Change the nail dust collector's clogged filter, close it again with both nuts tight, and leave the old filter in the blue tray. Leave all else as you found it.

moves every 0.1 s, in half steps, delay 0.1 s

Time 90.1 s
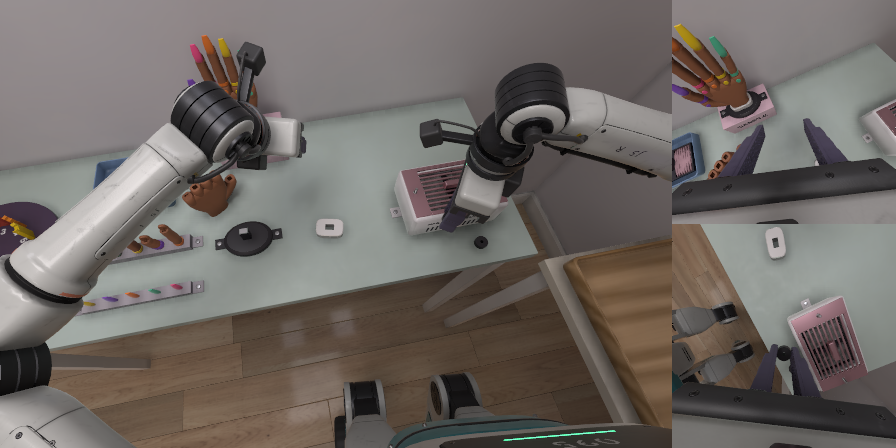C565 R550629310500600500531500595023e621577291 L475618343507583556599500487070e424572246

R486500526502402500500
R488500526500400500500
R486500527500400500500
R486500527500402500500
R486500526502402500500
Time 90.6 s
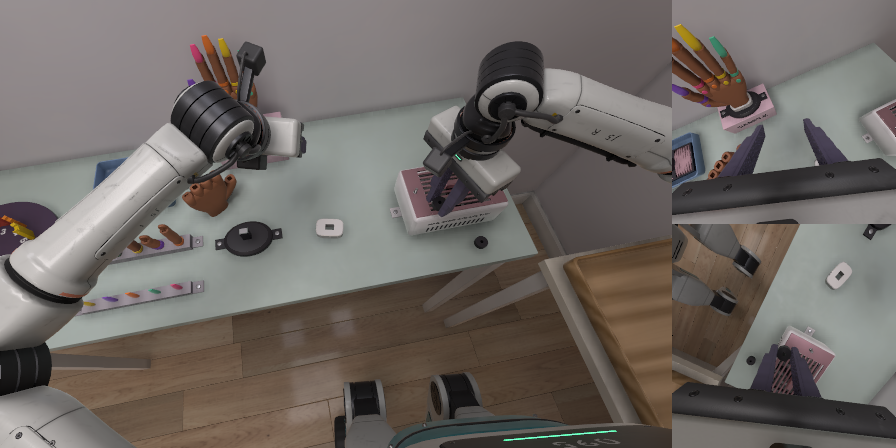C565 R546629317500600500441500581023e615576292 L475618343507583556599500487070e424572246

R486502526502402500500
R486502526500400500500
R487500528500400498500
R487500528502402500500
R486500526502402500500
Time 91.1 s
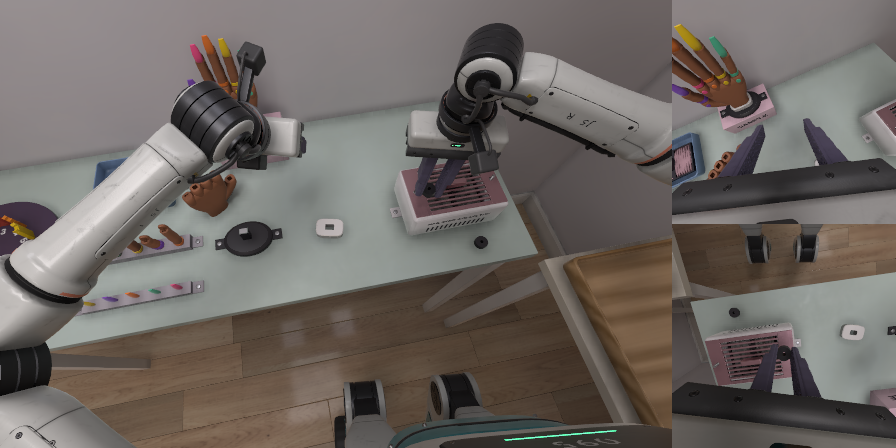C565 R542630324500600500400500500023e608575292 L475618343507583556599500487070e424572246

R486506524500408500500
R492518517500438500500
R496530507502472500500
R500522502
hold
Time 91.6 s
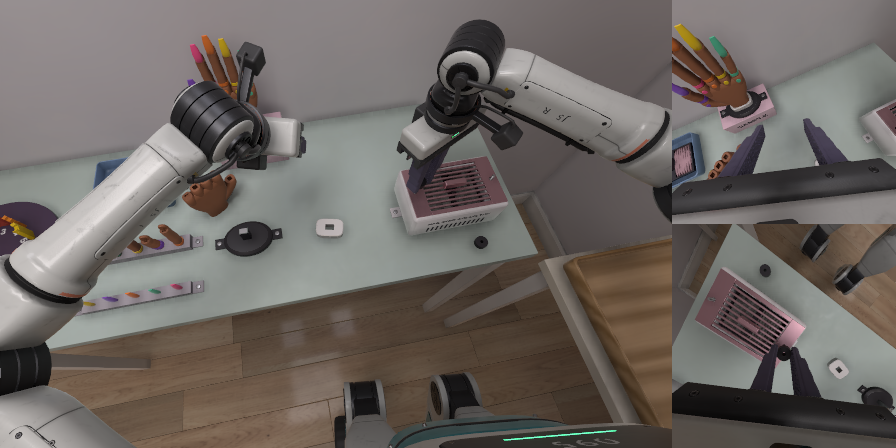C565 R540633330500600500421500439023e604576292 L475618343507583556599500487070e424572246

R500500500500500500500
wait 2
R502504500
R502508498
R502512498
R500512500
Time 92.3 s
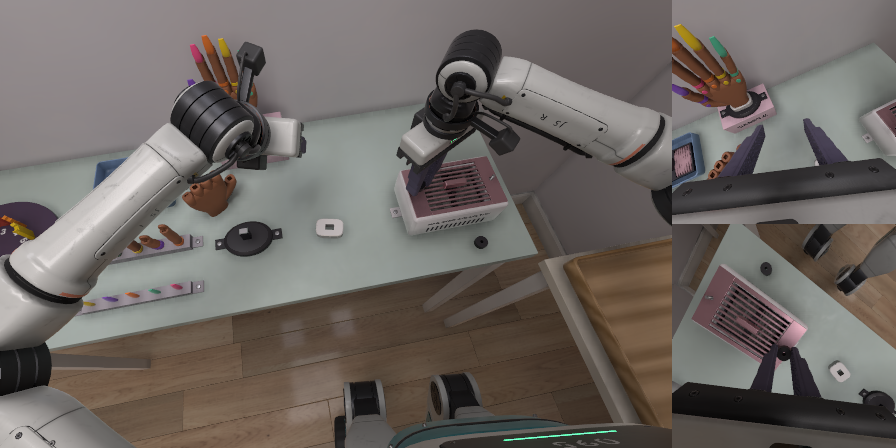C565 R540635329500600500421500439023e604577292 L475618343507583556599500487070e424572246

hold
hold
hold
R500508500
R500514500498508500500
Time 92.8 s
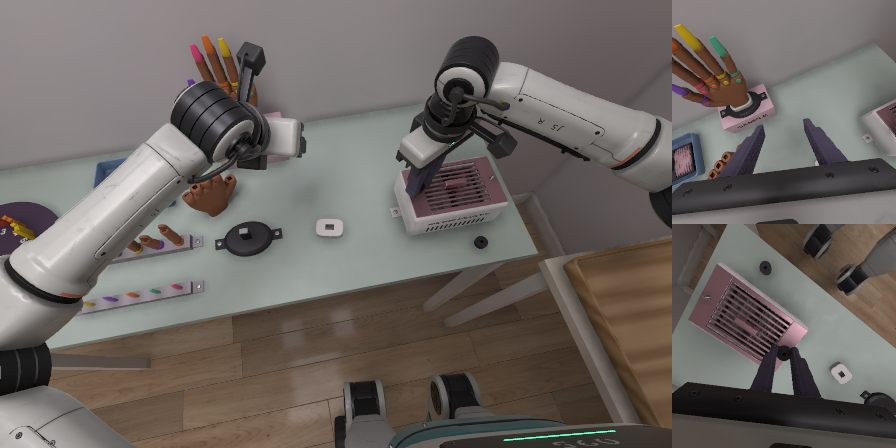C565 R540637329500600501421500439023e605578292 L475618343507583556599500487070e424572246

R500512500498550500500
R500504500500594500500
R500502500502614500500
R500502500500618500500
R500500500500618500500
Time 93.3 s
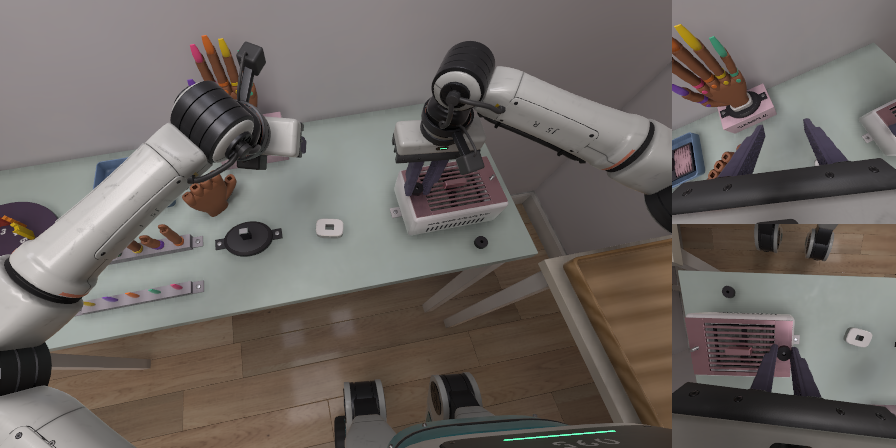C565 R540638330500600500400500504023e604579292 L475618343507583556599500487070e424572246

R500500500500618500500
R500500500500618500500
R500500500500618500500
R500500500500618500500
R500500500500618500500
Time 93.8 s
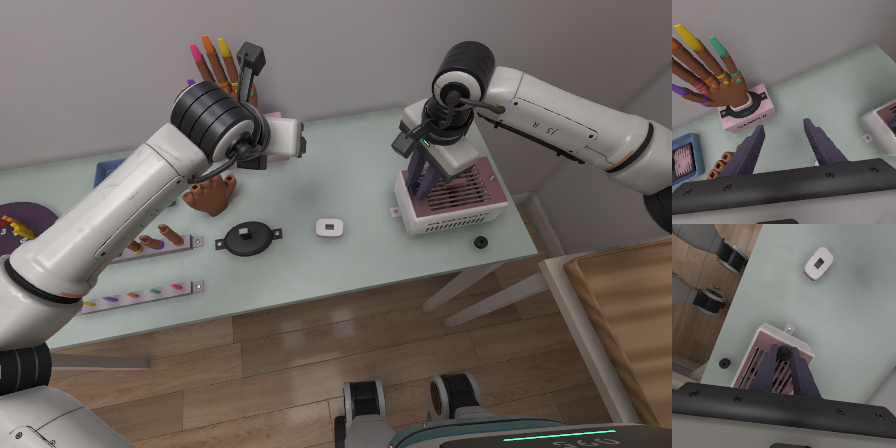C565 R540639330500600500461500592023e604579292 L475618343507583556599500487070e424572246

R500500500500618500500
R500500500500618500500e498510498
R500500500500618500500
R500500500500618500500
R500500500500618500500
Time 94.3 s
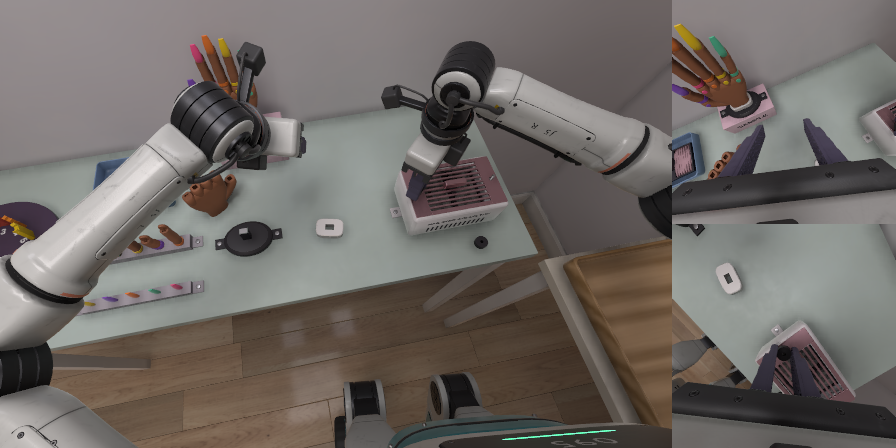C565 R540639330500600500566500575023e604581292 L475618343507583556599500487070e424573246

R500498500500618500500
R500498500500618500500
R500498500500618500500
R500498500500618500500 L500500500
R500498500500618500500
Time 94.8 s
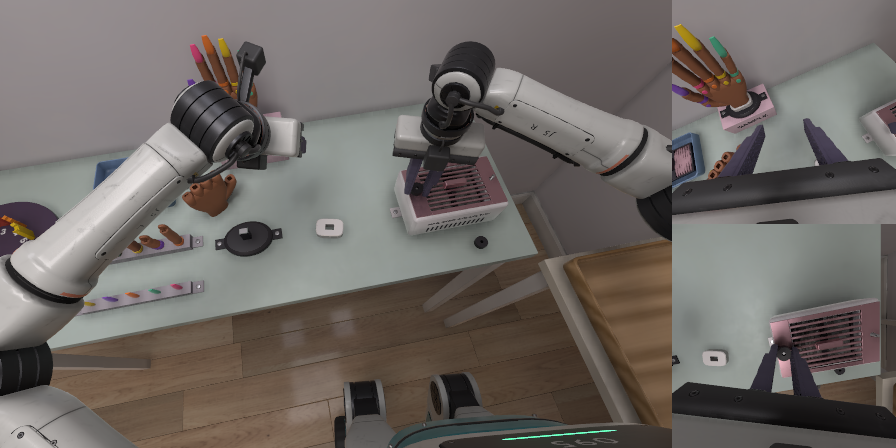C565 R540639330500600500596500473023e604582292 L475618343507583556599500487070e424573246

R500498500500618500500
R500498500500618500500e496512499
R500498500500618500500
R500498500500610500513
R500498500500568500500
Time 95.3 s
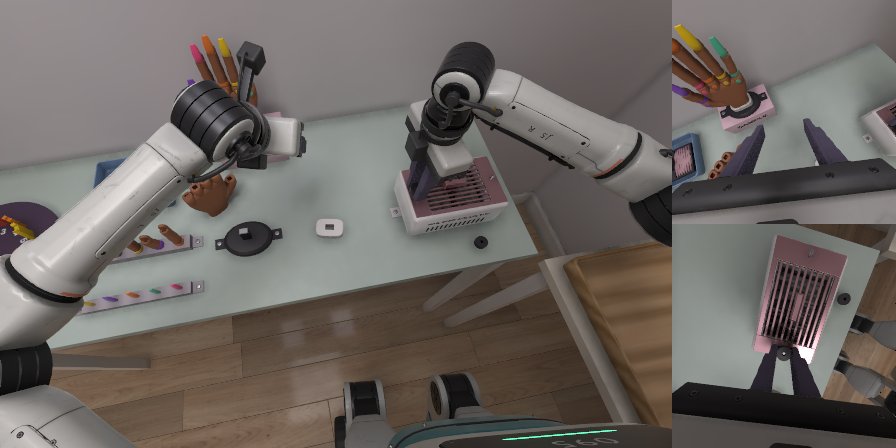C565 R540639330500600500518500402023e603584292 L475618343507583556599500487070e424572246

R500498500500524500500
hold
hold
hold
R500500500500492500500
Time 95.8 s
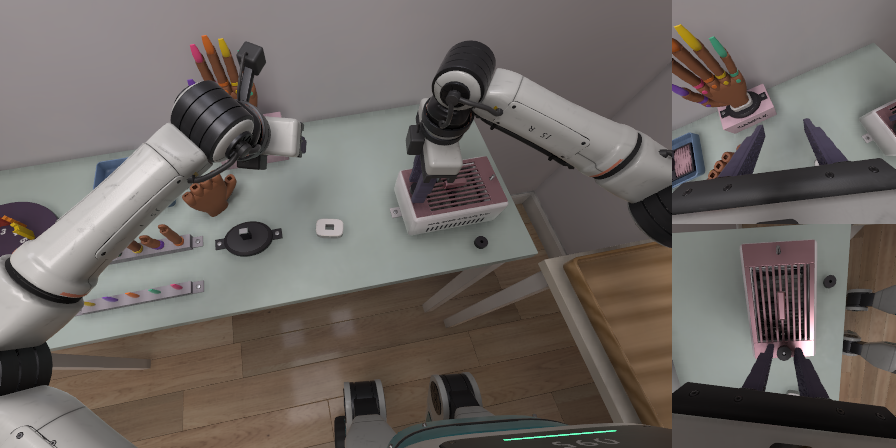C565 R540638330500600500498500400036e603584292 L475618343507583556599500487070e424572246

R500500500500450500500
R500500500500406500500
R500500500500386500500
R500500500500382500500
R500500500500382500500
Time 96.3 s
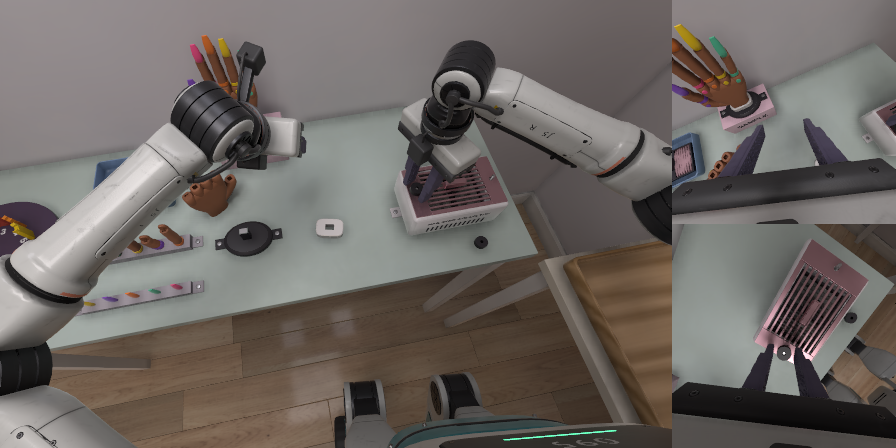C565 R540638330500600500564500423036e603583292 L475618343507583556599500487070e424573246

R500500500500382500500
R500500500500382500500
R500500500500382500500
R500500500500382500500
R500500500500382500500
